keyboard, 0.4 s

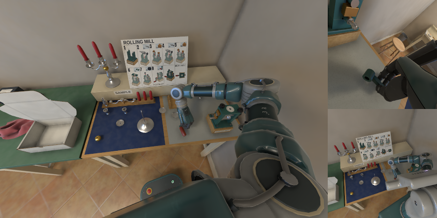R 135 613 318, -2 100 -1, 45 0 -89, 4, tips 15 36 124, 22 56 126, 2 54 125, -10 43 56, -22 42 51. Camera 666, 0 82 58, 100 0 0

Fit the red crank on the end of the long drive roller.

> d16 r11 w35 i2 e25 l9 x4 thumb -1 -1 1
